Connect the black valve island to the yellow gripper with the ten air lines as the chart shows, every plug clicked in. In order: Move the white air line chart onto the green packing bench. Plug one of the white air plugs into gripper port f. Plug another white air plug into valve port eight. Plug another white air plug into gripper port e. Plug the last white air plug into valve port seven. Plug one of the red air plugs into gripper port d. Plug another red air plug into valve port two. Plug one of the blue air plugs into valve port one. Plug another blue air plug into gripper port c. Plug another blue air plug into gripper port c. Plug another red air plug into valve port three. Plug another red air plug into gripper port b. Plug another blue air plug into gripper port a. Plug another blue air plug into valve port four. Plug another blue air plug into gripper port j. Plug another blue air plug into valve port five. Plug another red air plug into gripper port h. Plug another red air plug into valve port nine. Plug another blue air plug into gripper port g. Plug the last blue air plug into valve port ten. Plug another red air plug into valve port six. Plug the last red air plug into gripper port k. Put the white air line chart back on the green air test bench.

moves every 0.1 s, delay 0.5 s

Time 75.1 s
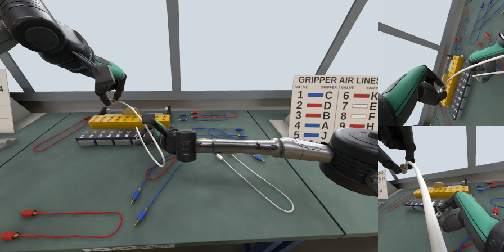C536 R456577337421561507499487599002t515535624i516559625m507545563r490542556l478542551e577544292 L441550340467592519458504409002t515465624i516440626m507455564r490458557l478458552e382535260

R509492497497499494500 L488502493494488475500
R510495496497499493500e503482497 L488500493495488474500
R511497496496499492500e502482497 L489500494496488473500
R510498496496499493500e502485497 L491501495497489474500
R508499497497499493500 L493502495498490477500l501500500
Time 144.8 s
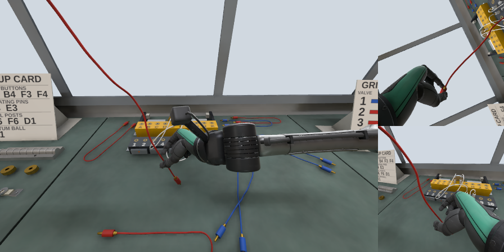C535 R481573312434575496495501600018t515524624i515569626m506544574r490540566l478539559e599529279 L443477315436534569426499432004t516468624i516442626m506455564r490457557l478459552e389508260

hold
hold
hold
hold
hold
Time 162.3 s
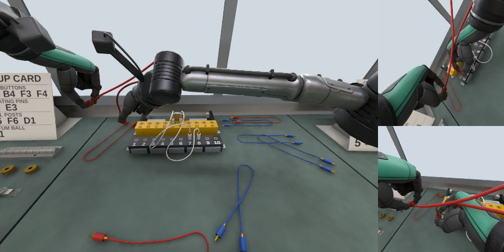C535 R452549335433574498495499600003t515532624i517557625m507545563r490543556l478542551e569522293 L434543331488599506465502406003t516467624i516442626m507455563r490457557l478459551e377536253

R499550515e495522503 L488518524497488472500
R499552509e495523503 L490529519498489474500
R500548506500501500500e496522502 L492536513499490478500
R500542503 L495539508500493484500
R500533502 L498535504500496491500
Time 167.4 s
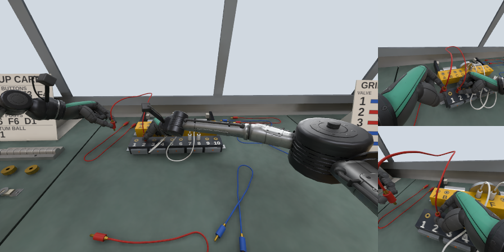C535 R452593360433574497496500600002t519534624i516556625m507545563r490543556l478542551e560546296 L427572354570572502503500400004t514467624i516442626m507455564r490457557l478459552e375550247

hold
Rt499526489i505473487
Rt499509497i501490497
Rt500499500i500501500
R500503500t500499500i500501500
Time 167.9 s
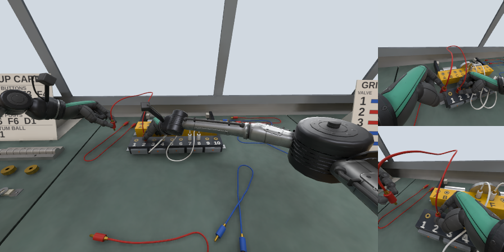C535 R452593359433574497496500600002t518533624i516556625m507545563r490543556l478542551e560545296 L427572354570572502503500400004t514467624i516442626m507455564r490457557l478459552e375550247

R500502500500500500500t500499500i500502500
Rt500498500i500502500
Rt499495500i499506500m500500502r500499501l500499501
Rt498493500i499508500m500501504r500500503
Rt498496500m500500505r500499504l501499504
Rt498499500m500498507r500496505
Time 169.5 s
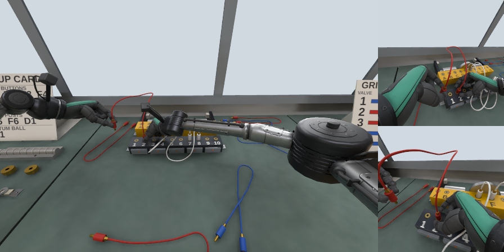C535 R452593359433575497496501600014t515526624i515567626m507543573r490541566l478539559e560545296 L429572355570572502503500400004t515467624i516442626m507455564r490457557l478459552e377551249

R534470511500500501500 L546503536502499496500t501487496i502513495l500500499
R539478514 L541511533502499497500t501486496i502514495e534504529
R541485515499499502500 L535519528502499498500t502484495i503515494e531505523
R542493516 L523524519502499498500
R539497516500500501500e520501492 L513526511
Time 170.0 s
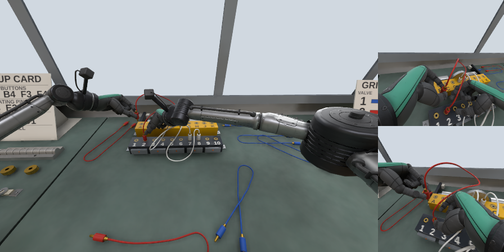C535 R458582360433575497496500600014t515526624i515567626m507543574r490540566l478539560e566539295 L447570370573568503503502400004t516467624i516442625m507455564r490457557l478459552e387554264

R529499511500500501500e514501494 L505522505
R519499507 L501515501
R509500503 L499508499t501489497i500511496m500500499r500499499
R503500501 L499502500t501493498i500507498
Li500507498m500500501r500500501
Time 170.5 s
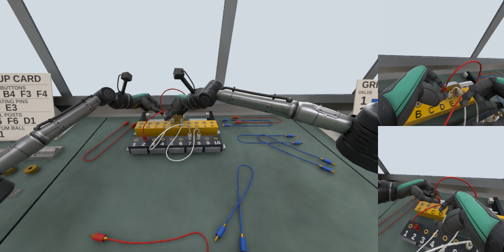C535 R480571368432573496495501600014t515526624i515567626m507543574r490540566l478539560e581536291 L467578386577564505503504400003t516467624i517443625m507455563r490457556l478459551e405559279

Lr500501501l500500501
Lt501493498
hold
hold
R499499499
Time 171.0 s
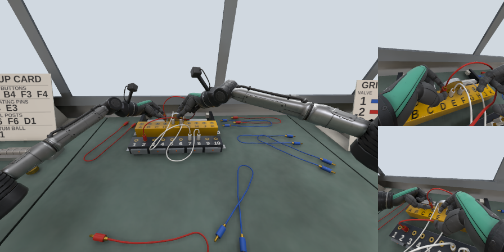C535 R487571371431572496495501600014t515526624i515567626m507543574r490540566l478539560e584537290 L468584387577564506504505400004t515467624i516442626m507455562r490456556l478459551e407561279

hold
R500500499
hold
hold
L500502500
L500504500499500500500
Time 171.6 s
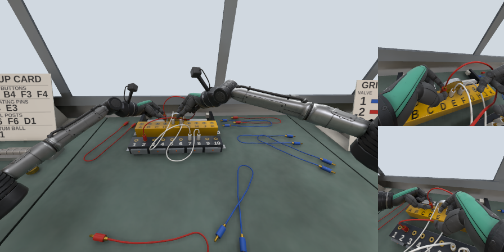C535 R487571371431572496495501600014t515526624i515567626m507543574r490540566l478539560e584537290 L468584387577564506504505400004t515467624i516442626m507455564r490457557l478459552e407561279

L500505499
L500505499
L500504500
L500503500
hold
hold
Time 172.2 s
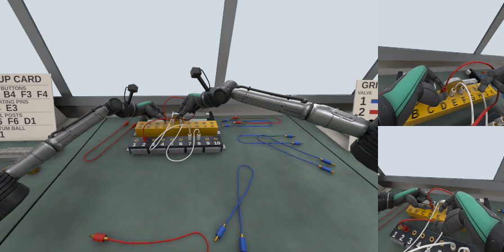C535 R487572371431572496495501600014t515526624i515567626m507543574r490540566l478539560e584537290 L468585387577564505504504400004t515467624i516442626m507455564r490457557l478459552e407561279

hold
L501503500t500494499i501507498m500500501r500500501l501500501
L501505500t499495499
L501505499t499494499m500501502
L501504499500500501500t499493498
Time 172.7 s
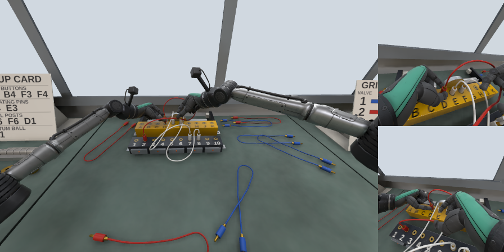C535 R487572371431572496495501600014t515526624i515567626m507543574r490540566l478539560e584537290 L468587387577564506504504400004t516467624i516442626m507455564r490457557l478459552e407562279

L501501500500500506500t500494498i501506498
L502498500499500511500t500496499i501504499r500501501l500501501
L502497500499500514500m500500501
L502498500500499513500m500500502r500501502l501501502
L501500500500500505500
L499501500500500497500
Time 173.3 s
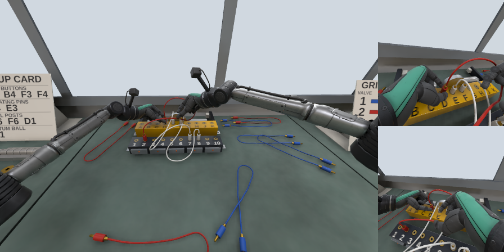C535 R487572371431572496495501600014t515526624i515567626m507543574r490540566l478539560e584537290 L468589387576565506504504400003t516468625i516442626m507456566r490457558l478459552e407562279

L499502500500500495500
hold
Lt499495498i500505498
Lt499494498i500506498
Lt499490497i501510497
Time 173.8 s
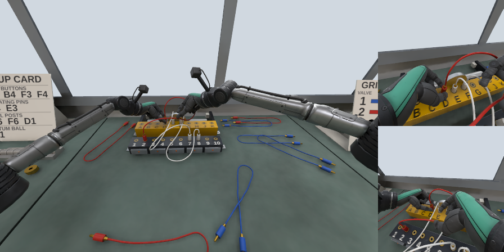C535 R487571371431572496495501600014t515526624i515567626m507543574r490540566l478539560e584537290 L468589387564576505503504400004t516468625i516442626m507456568r490459560l479460554e408558281

Lt501480493i503519492
L500502500t503468486i506530484m500500498r500499498l500499499
L499506500t504465484i507533481m500500497l500499498
L499509499r500499497
L499511499m500499498l500499498
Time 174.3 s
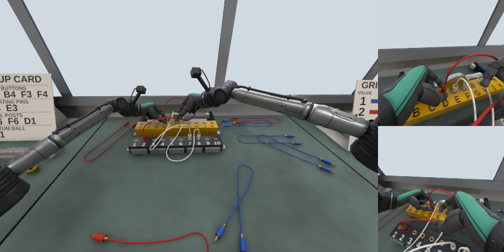C535 R487572371431572496495501600014t515526624i515567626m507543574r490540566l478539560e584537290 L468589387567574505504504400004t516468624i516442625m507456568r490459560l479460555e408558280

L499510500i507533481m500499498r500499498
L499510499
hold
hold
L499508500
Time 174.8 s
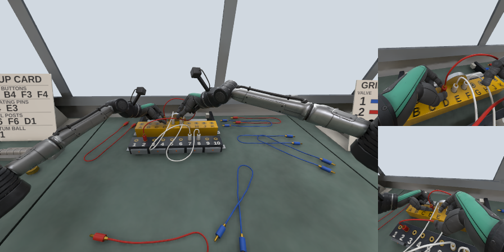C535 R487571371431572496495501600014t515526624i515567626m507543574r490540566l478539560e584537290 L468590387567574506504504400002t516466624i516444625m507456565r490458558l479459553e408559280

L499508501
L500508501
L501508500
L501507499
L501504499t501466483m500500499l500500499
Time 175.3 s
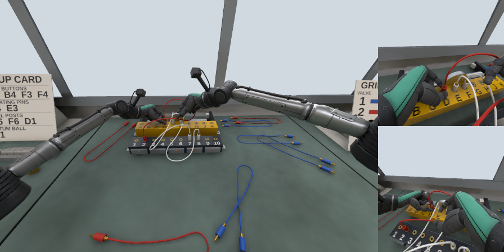C535 R487572371431572496495501600014t515526624i515567626m507543574r490540566l478539560e584537290 L468591387567574506504505400002t517466624i516444625m507455563r490457557l478458551e408560280

L501501499
L500501499
L500501500
hold
hold
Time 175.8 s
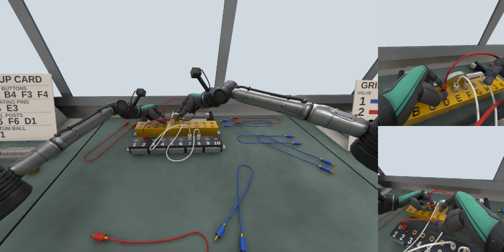C535 R487571371431572496495501600014t515526624i515567626m507543574r490540566l478539560e584537290 L468591387567574506504504400002t517466624i516444625m507455563r490457557l478458551e408560280

L500499499t501469486i506531483
L500497499t500473488i505527486r499500499
L500496500t500478491i504523489
L500494500t499486495i502515494m500500499
Lt500490497i501510496
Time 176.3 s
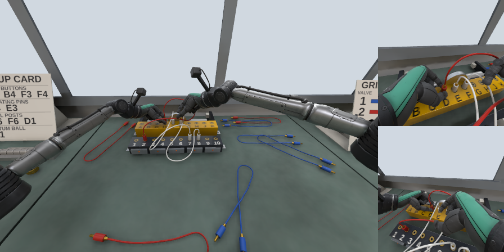C535 R487571371431572496495501600014t515526624i515567626m507543574r490540566l478539560e584537290 L468590387567574505504504400002t516466624i516444625m507455563r490457556l478458551e408559280

Lt501489497i501512496
Lt502486496i502514495
Lt503484495m500500501
Lt502488497i502512496
Lt501496499i501504499m499500500
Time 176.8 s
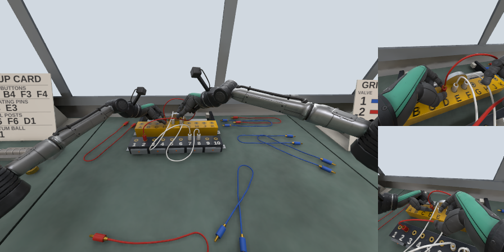C535 R487571371431572496495501600014t515526624i515567626m507543574r490540566l478539560e584537289 L468590387567574505504503400003t513467624i516443625m507455562r489457556l478458550e408559280

Lt500501500i500499500m500500499
Lt500501500i500499500
Lt500502500i500498500
Lt500502500i500498500
Lt500505500i499493500m500500502r500501501l500501501
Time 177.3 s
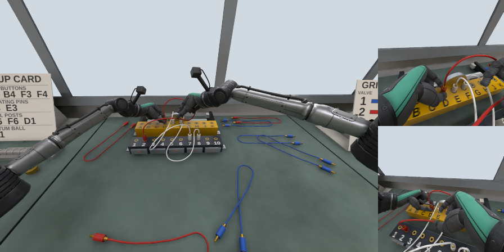C535 R487571371431572496495501600014t515526624i515567626m507543574r490540566l478539560e584537290 L468589387567574505504504400004t513468624i516443626m507455562r489457556l478458550e408559280

Lt501503500m500501504r500501502l501503503
Lt501501500m499501508r500502506l500501504
Lt502499500m499501505r500501504l501501503
Lr501503504l501500506
Lm500501504r500501505
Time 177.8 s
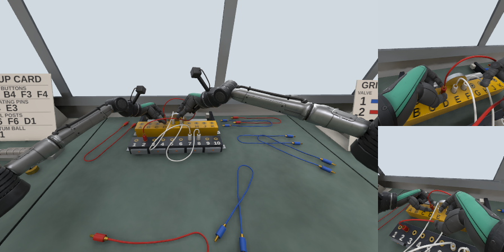C535 R487572371431572496495501600014t515526624i515567626m507543574r490540566l478539560e584537290 L468589387567574505504504400010t513471624i516439626m507455562r489457556l478458551e408559280

hold
L501498500499500504500r500499503e500492503
L502496500498499508500m500500502
L502495500498499511500
L503496499498499513500m500499502
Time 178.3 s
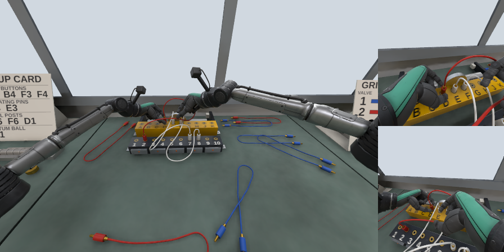C535 R487572371431572496495501600014t515526624i515567626m507543574r490540566l478539560e584537290 L468589387567574505504504400012t515472624i515434626m506457569r490461563l479461558e408559280

L503495500498499513500
L502496500498499511500
L500498500499500506500
L500499500
hold
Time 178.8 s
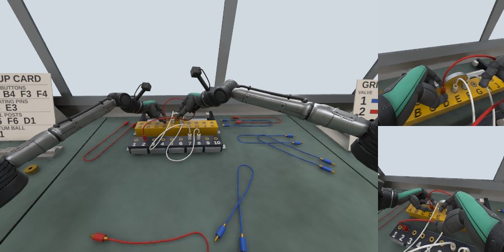C535 R487571371431572496495501600014t515526624i515567626m507543574r490540566l478539560e584537290 L469588387555583504505501400012t515472624i515434626m506458573r490460566l479460559e409553282

hold
L500500500t500497500i500505499
Lt500495500i501507499
Li501506500
Lt500496500i501504500
Lt500496500i500504500
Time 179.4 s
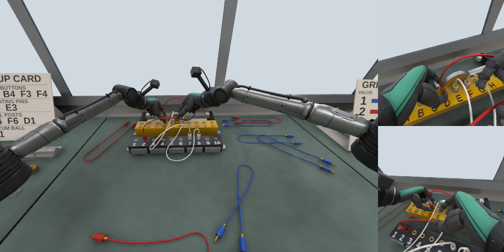C535 R487571371431572496495501600014t515526624i515567626m507543574r490540566l478539560e584537290 L469587387547588503505500400012t515472624i515434626m506457574r490460566l479460559e411550284

Lt500500499i500502500
Lt501487496i502513495m500500499r500500499
Lt503474489i505526488m500500497r500500497l500500497
Lt504465483i506533481
Li506531482m500500497r500500497
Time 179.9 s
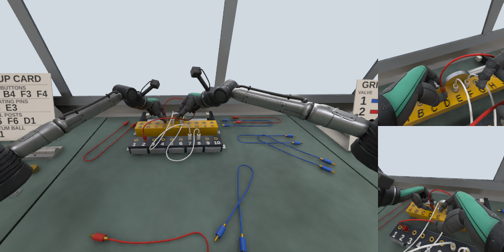C535 R487571371431572496495501600014t515526624i515567626m507543574r490540566l478539560e584537290 L469587387547588503505500400004t515468625i516440626m506457574r490460566l479460559e411550284

Li506532482m500500497r500500497l501499498
Li506532482m500500497l501499498
Lm500500497r500500497l501499498
Lm500500497l500500498
Lt505467484m500500497r500499497l500500498
hold
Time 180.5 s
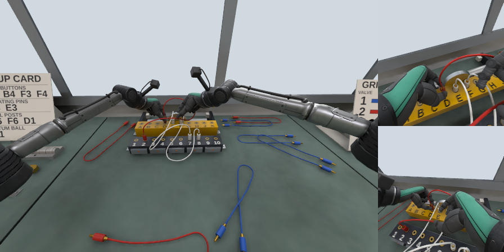C535 R487571371431572496495501600014t515526624i515567626m507543574r490540566l478539560e584537290 L469587387547588503505500400001t515466624i517443625m506457570r490460562l479460556e411550284

Lt504470486i505529484m500500497r500499498l500499498
Lt503477491i504522490r499499498
L499501499t502485495i502515494m500499497l500499498
L499506499r500499499
L499510500m500499499r500498499
L499513500t502481493i503519492
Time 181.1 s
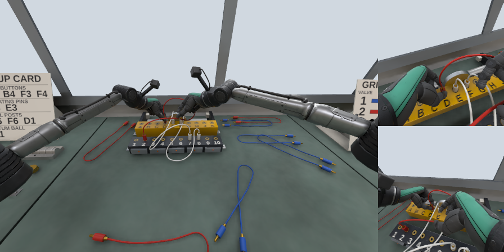C535 R487571371431572496495501600014t515526624i515567626m507543574r490540566l478539560e584537290 L469587387547588503505500400001t515466624i516443625m507456565r490459558l479459552e411550284

L499514499t501477491i504522490
L499513498t501474489i505525488
Lt501471487i506528486
L498511500t501468485i505531484l500500501
Lt501467484i506532482
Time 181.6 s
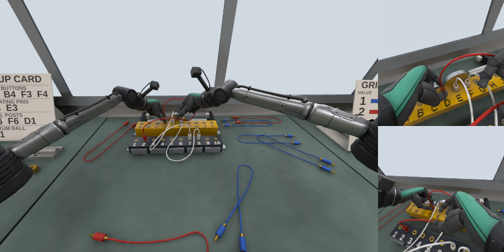C535 R487571371431572496495501600014t515526624i515567626m507543574r490540566l478539560e584537290 L468588387547588503505501400002t517466624i516442625m507455562r490457555l478458550e411551284

L499510501
L500509501
L501508500
L500506499
L500502499
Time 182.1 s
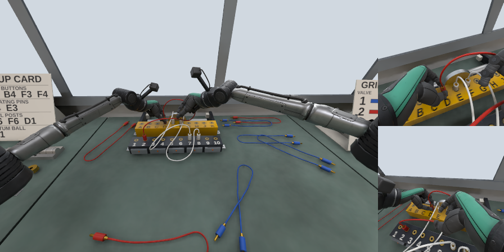C535 R487571371431572496495501600014t515526624i515567626m507543574r490540566l478539560e584537290 L468589387547588504505501400002t518466624i517443625m507455562r490457555l478458551e410552284

L500500500
hold
hold
R501497500500500497500t500499500i500502499 Lt501474489i504525488
R504494500500500494500 Lt500491497i501509497
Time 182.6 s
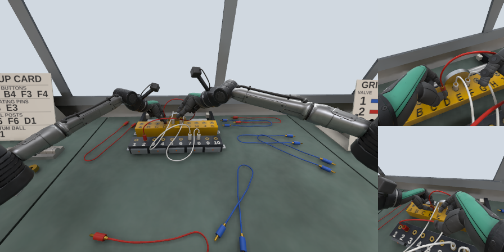C535 R487571371431572496495501600014t515526624i515567626m507543574r490540566l478539560e584537290 L468589387547588503505501400002t517466624i517443625m507455562r490457556l478458551e411552284

R506491500501500489500i500502500 Lt500501500i500499500
R508488500501500484500 L499500500t500501500i500499500
R510485500501500480500 L499497499t500501500i500498500
R511484500501500479500e486473502 L498492499t500502500i500498500
R513485499501499479500 L494481500500500501500t499506500i499495500m500500502r500501501l500501501
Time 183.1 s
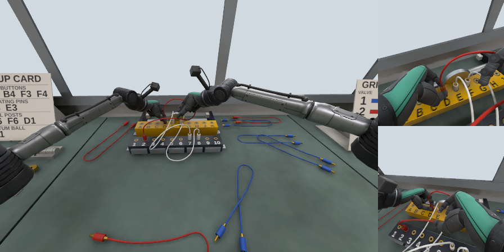C535 R488570371434575496495501600016t515525624i515568625m507543574r490540566l478539560e584536290 L468589387547588503505500400002t517466624i517442625m507455562r490457556l478458551e411551284

R514488497501498479500 L489469499500500502500t499508500i499492500m500503504r500501502l500500503
R518492495501498479500 L482458498500500505500t499506500m500500505r500502506l500501504e493477500
R521493493501497479500 L478452495499500508500m500502505r500501504l501503504e492472499
R523496491501496479500 L481455486499500508500m500500506r500502506l501502505e487476494
R524498491502496479500 L489464475499501505500t499500500m500500506r500501505e480483488
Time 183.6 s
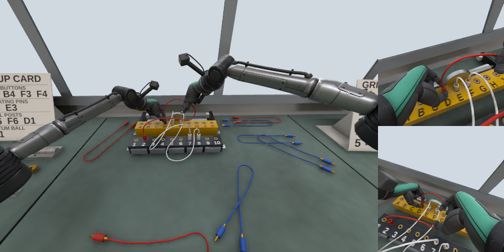C535 R494564371460591498495500600016t515525624i515570626m507543574r490540566l478539560e580527290 L468587387547588503505500400007t517469624i516439625m507455562r490457556l478458551e411551284

R525499490502496479500 L499477460500501500500m500500503
R526500490502496479500 L508489447500500495500i500499500m500500502r500500502l501500502
R526501490503496480500 L514495440500500492500m499500502r500500501
R527503490503496480500 L517496438500501490500
R526503490503496480500e505489493 L518493438499501490500e471503468
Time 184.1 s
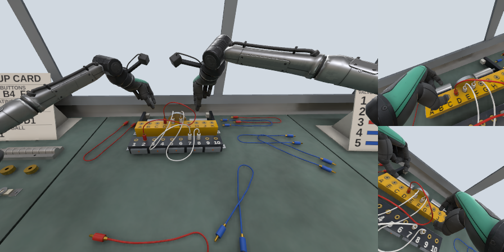C535 R508561367501600499489501599016t515525624i515570626m507543574r490540566l478539560e577516289 L458564381537593502505500400017t516476624i515431625m507457571r490460564l478461558e404538281

R525504490503496479500 L517488439499501490500e475498469
R523505491504496479500 L517481441499501490500e479496471
R520506492504496480500 L516476443499501490500e484494474
R516506493504496481500 L514470451500501490500
R512507494504496483500 L512466459500501491500
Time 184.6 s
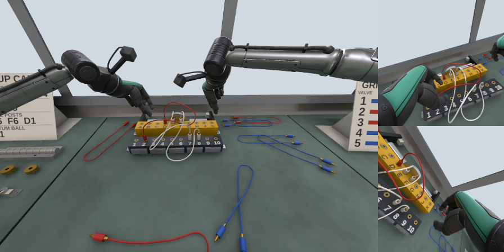C535 R524562363538592506481501598016t515525624i515570626m507543574r490540566l478539560e580511286 L465559350549587503505501400017t515476624i516430625m506457574r490460566l479461560e385541265

R507506497503497487500 L508470472499502492500
R503504499502498492500 L505477485499501494500
R501502499501500496500 L502487494
L501495498500501499500
hold
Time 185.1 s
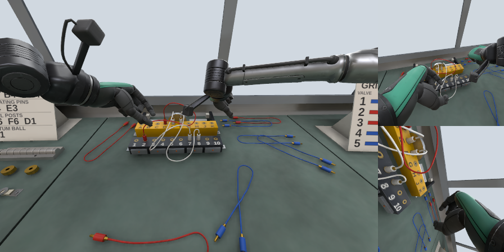C535 R534565359565575516475501597016t515525624i515570626m507543574r490540566l478539560e581509284 L472547325562579504505501400017t515476624i516430625m506457574r490460566l479461560e377539254

hold
hold
hold
hold
L501501500
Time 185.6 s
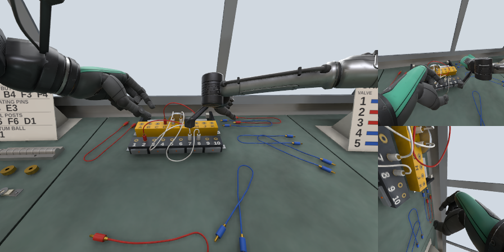C535 R536566359572567519473501596016t515525624i515570626m507543574r490540566l478539560e579508285 L474539319567574503504500400017t515476624i516430625m506457574r490460566l479461560e376537251

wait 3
B500498496
B501493484
B502486467
B503479452
B503474441
L503499500 B503472434
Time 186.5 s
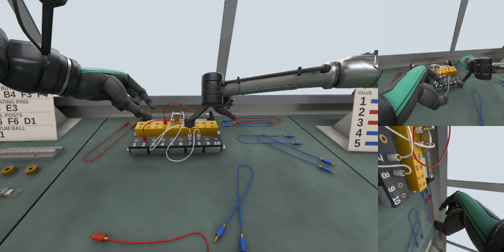C535 R536566359572567519473501596016t515525624i515570626m507543574r490540566l478539560e580508284 L474539319567574503504500400017t515476624i516430625m506457574r490460566l479461560e377537251

B503472433
B503474439
B503478449
B502483462
B501491479
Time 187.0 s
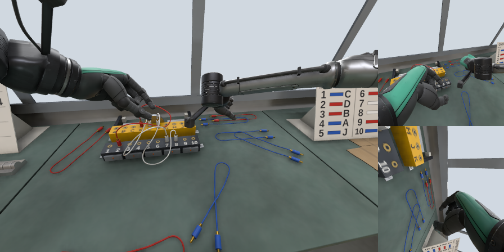C535 R536566359572567519473501596016t515525624i515570626m507543574r490540566l478539560e583508283 L474539319567574502504500400017t515476624i516430625m506457574r490460566l479461560e379537254

hold
R496498499
hold
hold
hold
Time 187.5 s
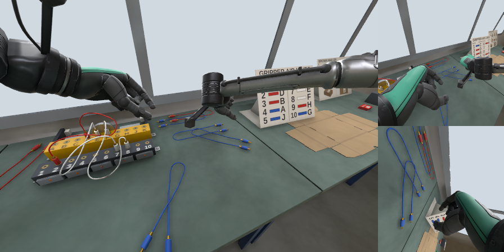C535 R536566359571567519473501596016t515525624i515570626m507543574r490540566l478539560e579508284 L474539319567575502504500400017t515476624i516430625m506457574r490460566l479461560e376537251

hold
hold
R499500501 L499501500
R500505507 L500507503
R500510515 L500514508
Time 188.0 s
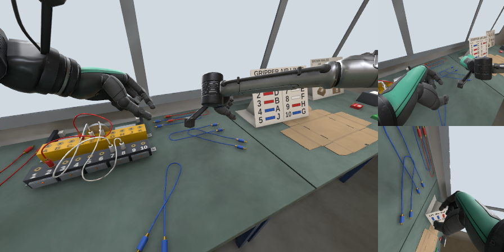C535 R536566359572567519473501596016t515525624i515570626m507543574r490540566l478539560e579508285 L474539319567574503504500400017t515476624i516430625m506457574r490460566l479461560e376537251

R499516529 L499522517
R497521541 L499527526
R496528547e471523517 L499525536
R497534547e469527516 L498519544
R498540538501499500500e473531513 L498517545
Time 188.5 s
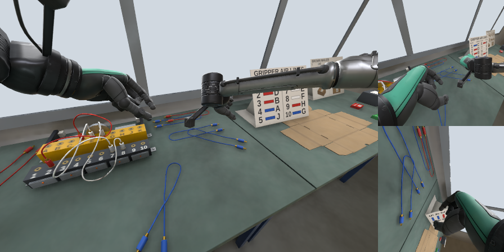C535 R536567361572567519473501596017t515525624i515570626m507543574r490540566l478539560e578510286 L474541320567574503504500400017t515476624i516430625m506457574r490460566l479461560e376538251

R499543527e478532510 L498515541500499500500
R499536516 L499514529
R499526508 L499511518
R500511503 L499505508
R500503500501499500500
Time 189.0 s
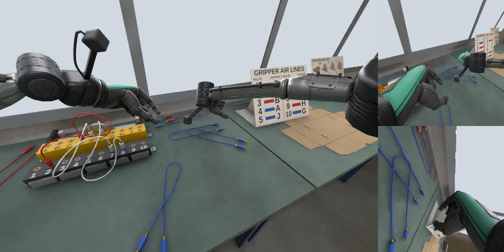C535 R534581383572567518474502596017t515525624i515570626m507543574r490540566l478539560e563523294 L474553337567574502503500400017t515476624i516430625m506457574r490460566l479461560e381543259

hold
hold
hold
hold
R501500500 L500499500
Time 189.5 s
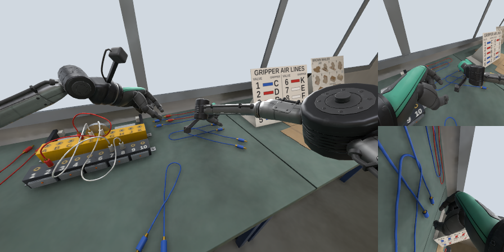C535 R534595389572567519473501596017t515525624i515570626m507543574r490540566l478539560e559531296 L473559349567574502504499400017t515476624i516430625m506457574r490460566l479461560e384545263

hold
hold
hold
R501508499
R503517499
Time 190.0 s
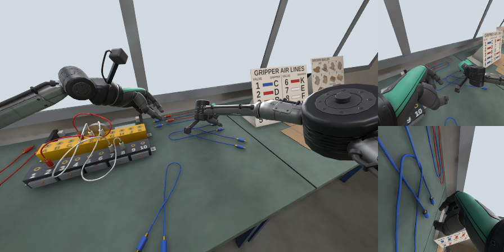C535 R534595389572567520473501596017t515525624i515570626m507543574r490540566l478539560e559531296 L473559349567574503504500400017t515476624i516430625m506457574r490460566l479461560e384545263

R503522499e501518501
R501521499e501520500
R501516499e500515500
R500511499
R500506500
hold
